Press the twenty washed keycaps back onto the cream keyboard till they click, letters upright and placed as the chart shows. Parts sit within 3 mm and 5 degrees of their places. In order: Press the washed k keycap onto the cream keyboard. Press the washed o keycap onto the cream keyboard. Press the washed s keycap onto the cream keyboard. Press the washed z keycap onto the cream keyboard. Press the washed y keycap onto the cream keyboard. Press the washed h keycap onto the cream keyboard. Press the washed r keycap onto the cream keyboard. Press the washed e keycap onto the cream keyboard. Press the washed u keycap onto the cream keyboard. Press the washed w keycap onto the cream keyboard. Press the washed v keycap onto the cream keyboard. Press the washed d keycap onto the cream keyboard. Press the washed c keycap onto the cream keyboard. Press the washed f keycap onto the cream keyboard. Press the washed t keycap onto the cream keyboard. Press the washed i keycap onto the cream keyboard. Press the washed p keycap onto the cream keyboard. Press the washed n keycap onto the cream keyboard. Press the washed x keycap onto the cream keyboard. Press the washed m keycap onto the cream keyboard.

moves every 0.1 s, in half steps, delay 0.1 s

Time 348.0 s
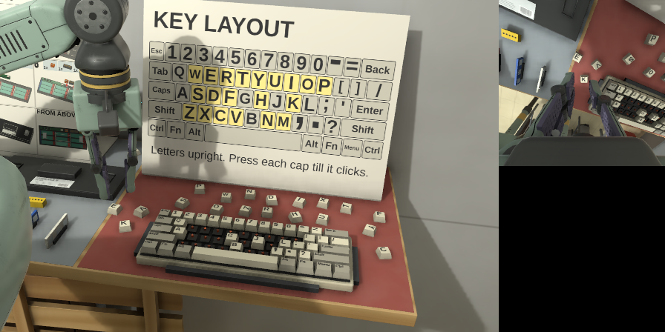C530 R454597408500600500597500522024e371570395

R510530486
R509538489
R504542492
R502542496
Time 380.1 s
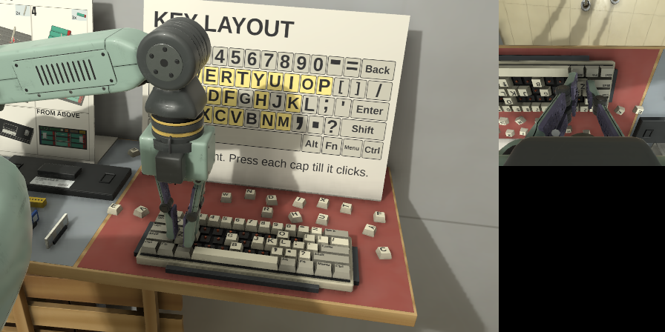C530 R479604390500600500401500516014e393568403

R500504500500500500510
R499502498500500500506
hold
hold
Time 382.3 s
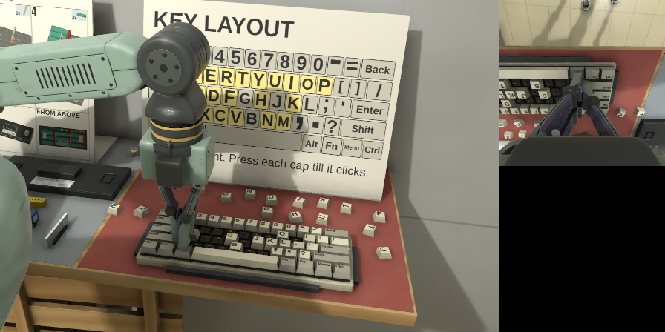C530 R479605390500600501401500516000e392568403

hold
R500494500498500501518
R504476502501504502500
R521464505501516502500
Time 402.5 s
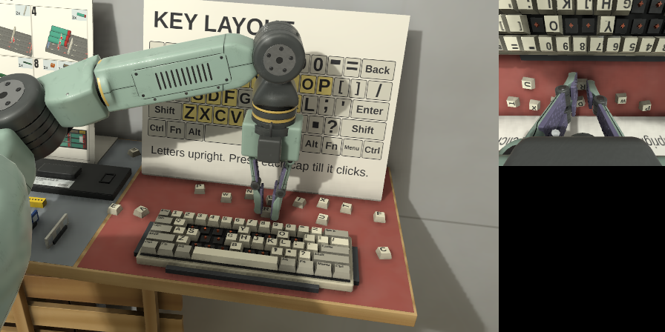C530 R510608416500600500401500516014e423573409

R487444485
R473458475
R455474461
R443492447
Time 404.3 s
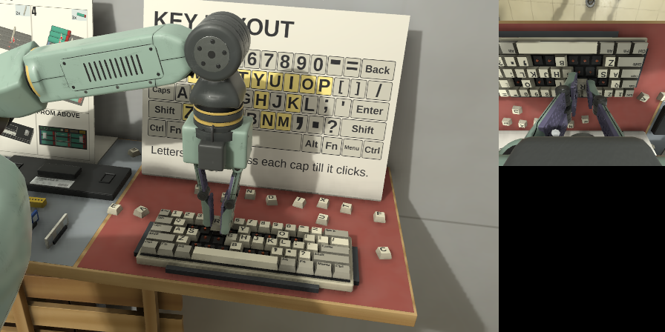C530 R491604398500600500401500517014e405570407

hold
R498504501500500500510
R500502500500500500506
hold
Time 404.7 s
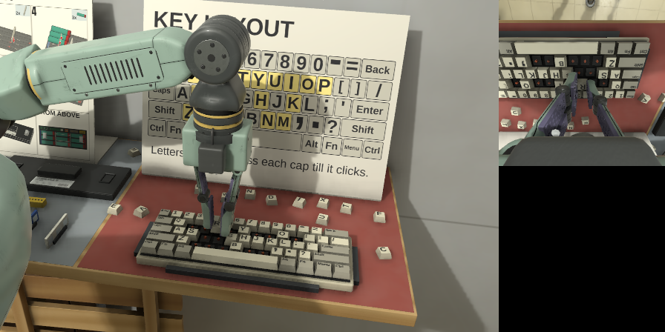C530 R491605398500600500401500517015e405570407

hold
R500500500
R500496500
R500492500
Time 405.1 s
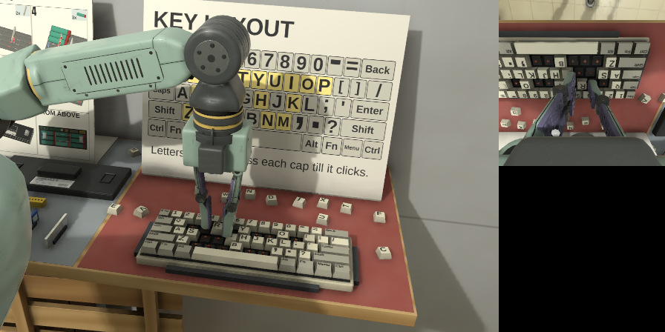C530 R491605398500600500401500517020e405570407

hold
hold
hold
R501500502500500500480
hold
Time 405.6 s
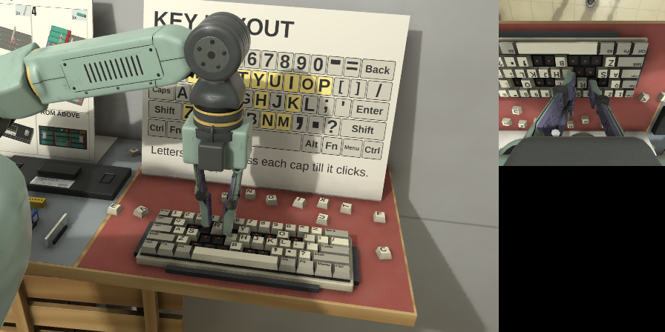C530 R491604398500600500401500517020e405569407

R500500500
hold
hold
hold
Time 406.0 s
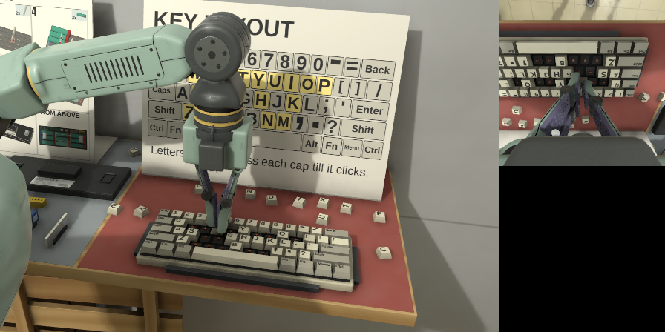C530 R491604398500600500401500517000e405569407

R500504500
R500510500
R500516500
R500516500
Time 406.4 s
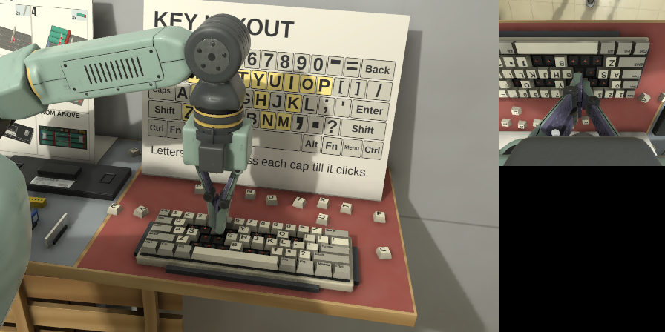C530 R491605398500600500401500517000e405570407

R500514500
hold
hold
R500494500500500503518
R496474501
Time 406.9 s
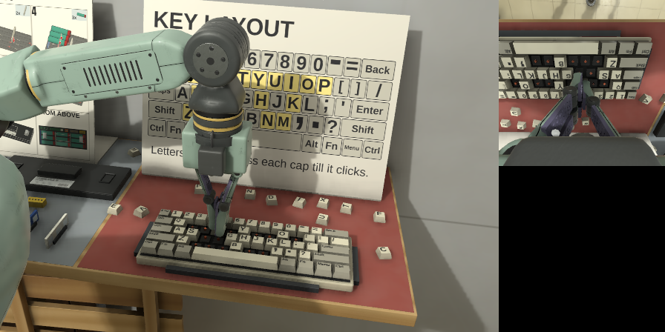C530 R491605398501600501401501517000e405570407

R477464506498502501500
R455468512500504500500
R431484520500506500500
R411494526500508500500e422528494
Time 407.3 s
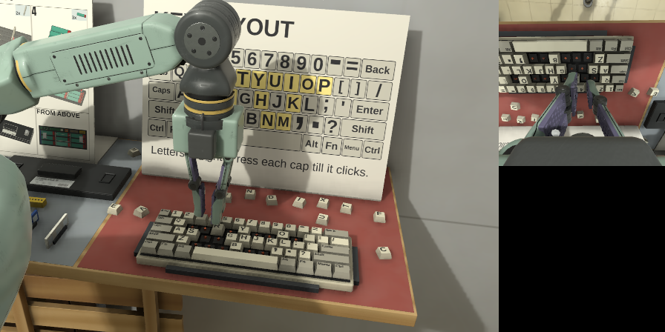C530 R484599400500600500402500519023e397569405

R394498533500510500500e404528482
R387500533498510501500e394512464
R394500530498508501500e402506459
R411502526501508502500e418496453
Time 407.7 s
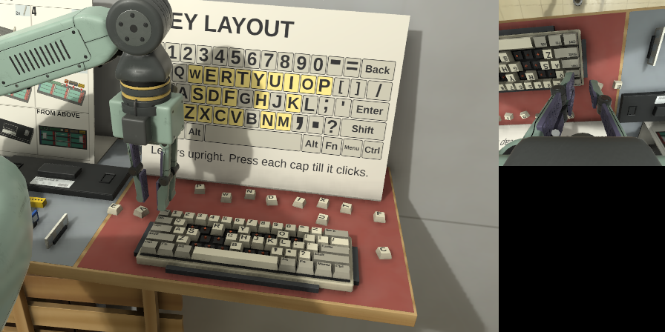C530 R461599406501600500403501525024e376573399

R431508520501506502500e438498461
R450512513500504503500
R474508508
hold
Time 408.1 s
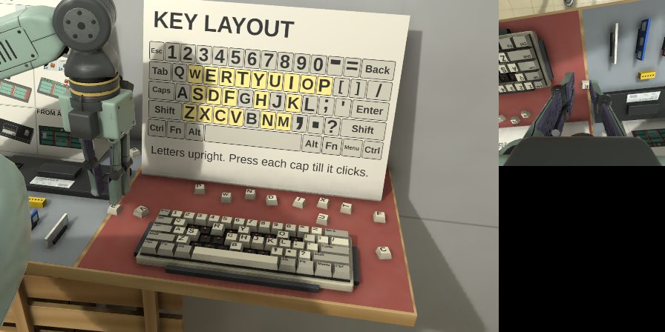C530 R448601410500600500404500529024e366574393

hold
hold
R504508512
R507516524500502500500
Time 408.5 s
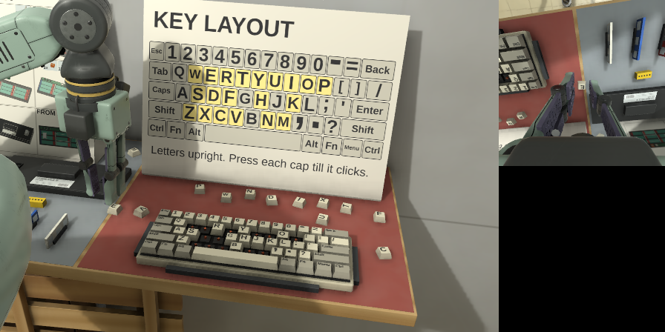C530 R448601410500600500404500529024e366574394

R508524526e503498500
R507530520e498486490
R504530509e493492490
R502528503
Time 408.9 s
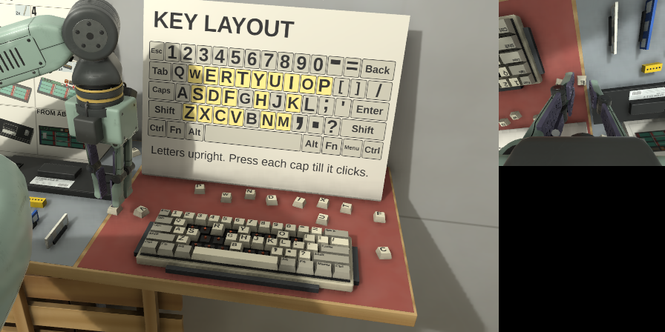C530 R449606415499600500405500530024e366573393

R501520502
R500512500
R499506498
hold
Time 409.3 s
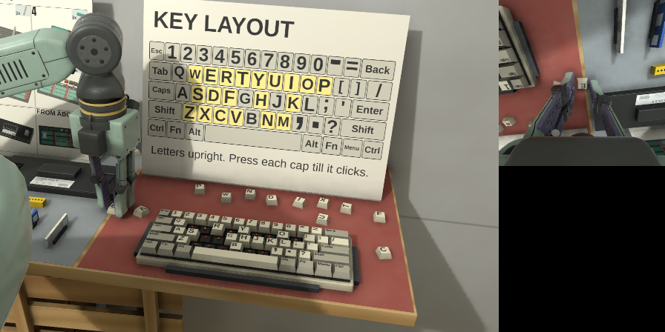C530 R450610415500600500405500530024e366575393

hold
R500500500500500500476
hold
hold
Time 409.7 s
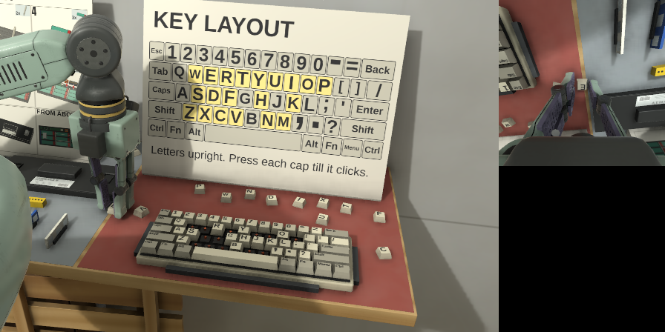C530 R449610415500600500405500530021e366575393

hold
hold
hold
hold
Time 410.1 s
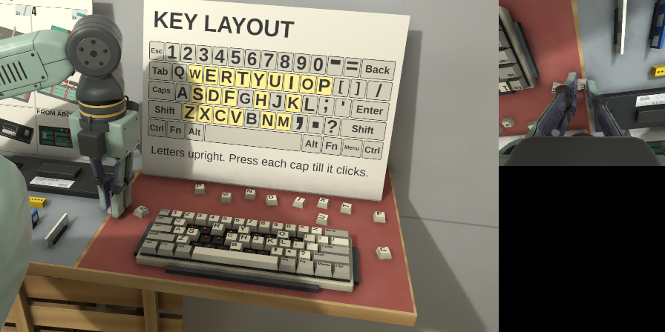C530 R449610415500600500405500530014e366575393

hold
R500474500
R503448500
R519444492500498500500
R538458481500496500500
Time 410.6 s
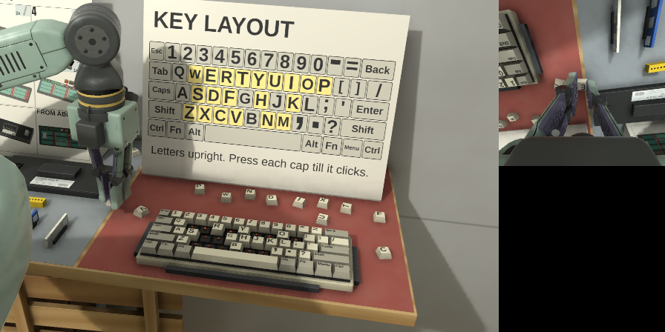C530 R450603415500600500405500530014e368570393

R561476472500494500500
R578492465500492500500
R592500457500490500500e575484530
R598500455499490498500e584498539
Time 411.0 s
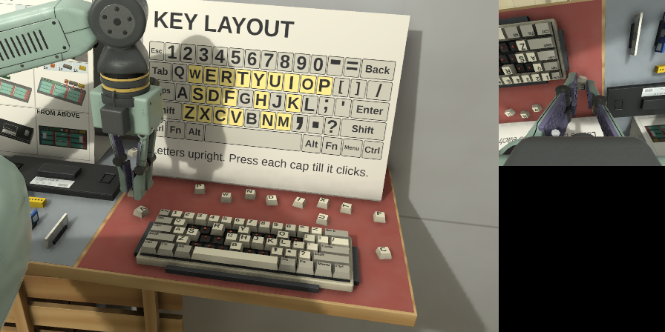C530 R464599409499600500403499525014e381564397

R592500457500490497500e584502536
R578502465502490499500e575508530
R558510471e558512523
R541516481499496498500e536508513
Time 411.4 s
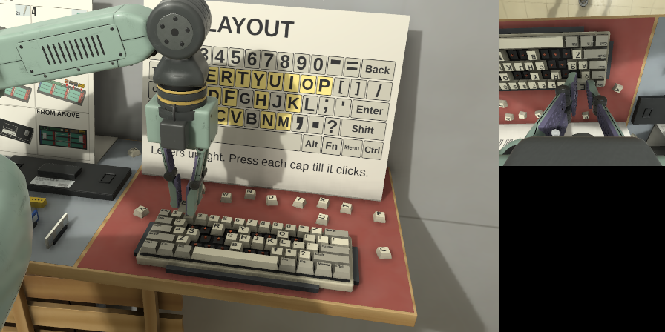C530 R482599400499600501402499518014e398565403

R520518491
R506518498
R500512500
hold
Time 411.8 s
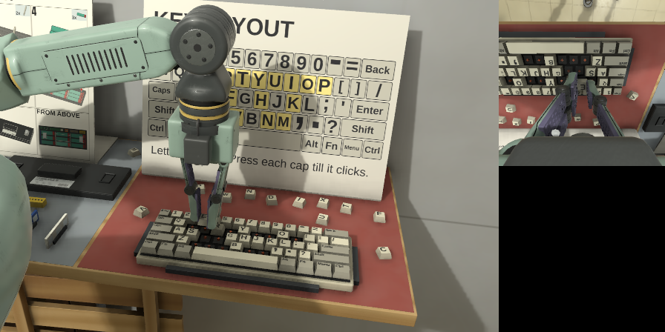C530 R486603398500600500401500517014e399566404

hold
R500502500
R500506500
R500508500
R498506501
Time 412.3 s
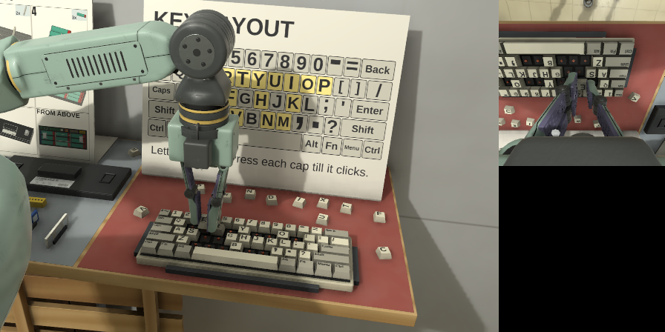C530 R486604398500600500401500517014e399566404

R498504501
R500504500500502500510
R500502500500502500506
R500500500500500500500
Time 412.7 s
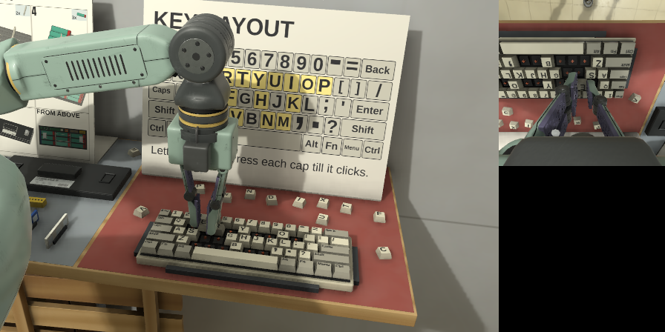C530 R486605398500600500402500517015e399567405

hold
hold
R500496500
R500492500
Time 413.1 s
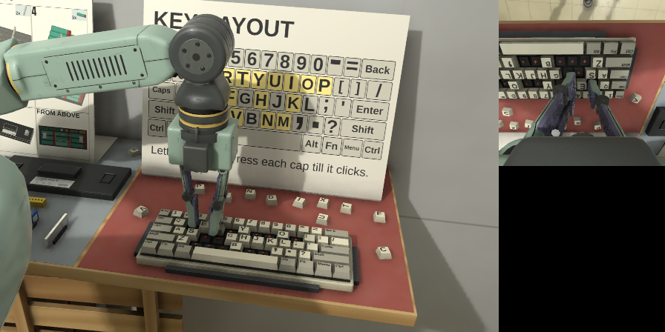C530 R486605398500600500401500517020e399567405

hold
hold
hold
R500500500500500500480
hold
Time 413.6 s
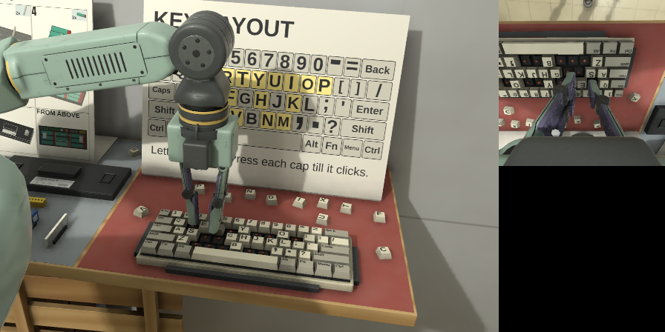C530 R486604398500600500402500517020e399566404

hold
hold
hold
hold
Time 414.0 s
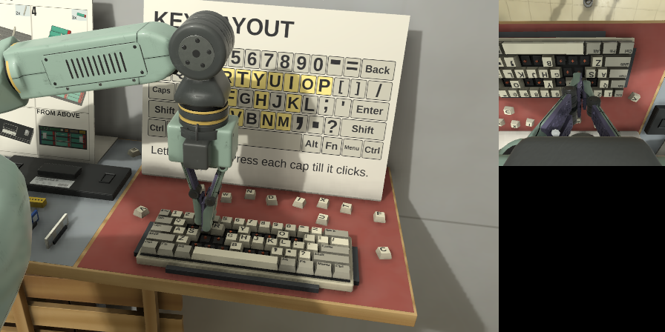C530 R486604398500600500402500517000e399566404

R500504500
R500510500
R500516500
R500516500
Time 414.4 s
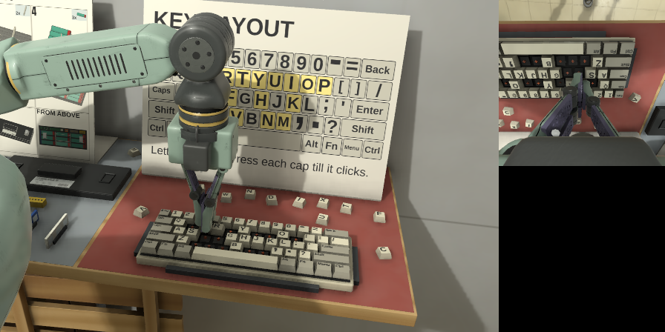C530 R486605398500600500402500517000e399567405

R500514500
R500514500
hold
hold
R500494500498500501518
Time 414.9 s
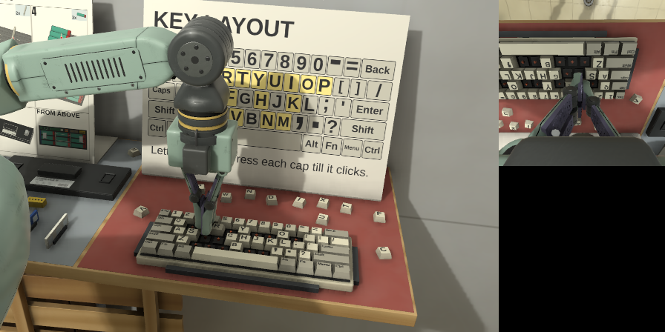C530 R486606398501600501402501517000e398567405

R503474500498498501500
R520464503500484500500
R540468508500468500500e547488501
R565482513498450501500e572498508
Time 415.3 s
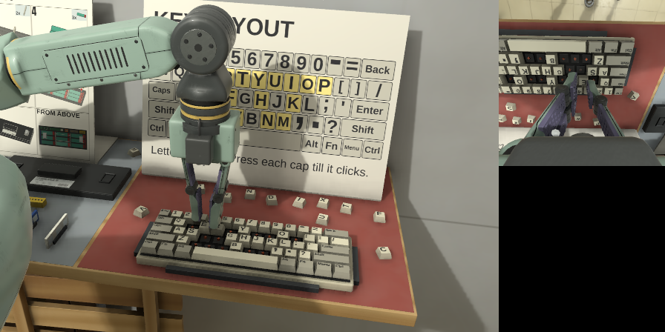C530 R489600399500600500400500509024e404564404

R584496519500436500500e587504509
R597500522503424500500e596500504
R607500523502416499500e606504498
R612500524502412499500e611508490
